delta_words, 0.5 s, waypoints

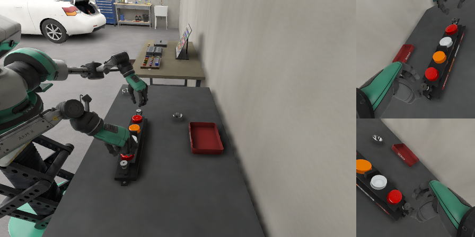R -170 462 431, 1 100 0, 97 -1 22, 28, tips 15 25 124, 24 67 125, 6 68 125, -10 40 66, -21 39 60. L -178 468 772, 0 100 0, -83 0 55, 28, tips 15 -25 124, 23 -68 125, 6 -68 125, -10 -40 66, -21 -39 60. Base. Camera 596, 3 58 81, 100 -5 0

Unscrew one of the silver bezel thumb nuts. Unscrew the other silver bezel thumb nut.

R right 0 open 1t500500500i500501500m500501500r500501500 L right 0 tipaway 0 open 1t500500500i500499501m500499500r500500500l500499500 B500500500
